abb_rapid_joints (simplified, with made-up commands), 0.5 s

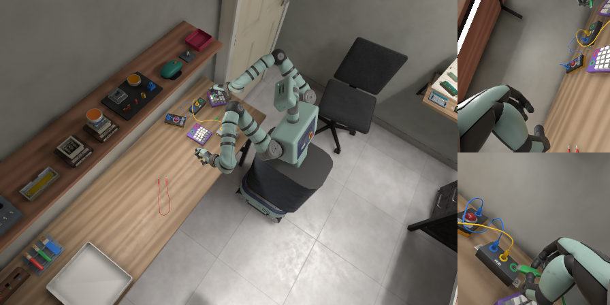R joints 142 38 -110 97 -129 59 -91, 621 58 125, 20 19 -96, 97 7 21, 3, tips 15 28 90, 15 49 91, 5 38 53. L joints 146 30 87 123 -22 -139 -82, 394 513 242, 38 24 -89, -92 23 -33, 14, tips 14 -21 90, 14 -58 91, 5 -36 62. Torso joints 99. Base. Camera 35 1025 1533, 18 -44 -88, -82 -56 12
T_ROB_R: MoveAbsJ [142.1,38.2,-109.7,97.5,-129.1,59.0,-91.3], v10, fine, tool0;
T_ROB_R: g_MoveTo 2.8;
T_ROB_R: Set_thumb [15.1,27.9,90.2];
T_ROB_R: Set_index [15.2,48.9,91.4];
T_ROB_R: Set_middle [5.4,37.7,53.1];
T_ROB_L: MoveAbsJ [145.5,30.2,87.2,123.0,-21.9,-139.3,-82.3], v10, fine, tool0;
T_ROB_L: g_MoveTo 14.2;
T_ROB_L: Set_thumb [13.9,-20.5,90.3];
T_ROB_L: Set_index [14.2,-58.3,91.3];
T_ROB_L: Set_middle [5.5,-36.4,62.1];
Set_torso [99.1];
Set_base [0.0,0.0,0.0];

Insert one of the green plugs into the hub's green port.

T_ROB_R: MoveAbsJ [141.2,39.3,-111.2,94.0,-126.0,46.5,-111.4], v40, fine, tool0;
T_ROB_R: g_MoveTo 0.0;
T_ROB_R: Set_thumb [14.8,33.5,87.7];
T_ROB_R: Set_index [16.2,42.9,88.4];
T_ROB_R: Set_middle [5.4,37.7,53.0];
T_ROB_L: g_MoveTo 14.1;
T_ROB_L: Set_thumb [13.7,-20.5,90.3];
T_ROB_L: Set_index [14.1,-58.0,91.1];
T_ROB_L: Set_middle [5.5,-36.4,62.2];
Set_base [0.1,0.0,0.0];
